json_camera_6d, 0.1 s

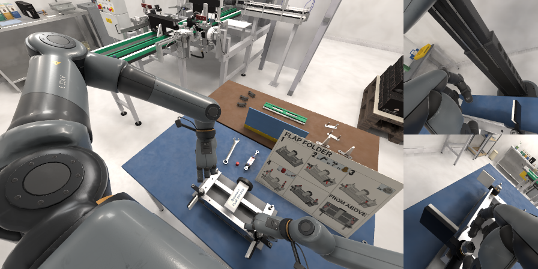R 219 380 619, 3 66 75, -86 -36 36, 17, tips 17 23 108, 26 69 109, 6 43 72, -13 41 63. L 6 133 580, 4 67 74, -7 -74 67, 17, tips 17 -23 108, 26 -69 109, 6 -44 75, -13 -40 66. Base. Head 31 49. Camera 791, 0 -66 -76
{"right": {"position": [0.219, 0.380, 0.619], "rotation": [-0.509, 0.653, -0.561, -0.860, -0.363, 0.357], "gripper": 0.017, "thumb": [0.017, 0.023, 0.108], "index": [0.026, 0.069, 0.109], "middle": [0.006, 0.043, 0.072], "ring": [-0.013, 0.041, 0.063]}, "left": {"position": [0.006, 0.133, 0.580], "rotation": [-0.997, 0.077, -0.014, -0.067, -0.742, 0.668], "gripper": 0.017, "thumb": [0.017, -0.023, 0.108], "index": [0.026, -0.069, 0.109], "middle": [0.006, -0.044, 0.075], "ring": [-0.013, -0.040, 0.066]}, "base": [0.000, 0.000, 0.000], "head": [0.542, 0.856]}

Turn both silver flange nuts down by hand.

{"right": {"position": [0.219, 0.372, 0.610], "rotation": [-0.509, 0.653, -0.561, -0.860, -0.363, 0.357], "gripper": 0.017, "thumb": [0.017, 0.023, 0.108], "index": [0.025, 0.069, 0.109], "middle": [0.006, 0.044, 0.074], "ring": [-0.013, 0.041, 0.066]}, "left": {"position": [0.006, 0.133, 0.580], "rotation": [-0.997, 0.077, -0.014, -0.067, -0.742, 0.668], "gripper": 0.017, "thumb": [0.017, -0.023, 0.108], "index": [0.026, -0.070, 0.109], "middle": [0.006, -0.044, 0.074], "ring": [-0.013, -0.041, 0.066]}, "base": [0.000, 0.000, 0.000], "head": [0.542, 0.856]}
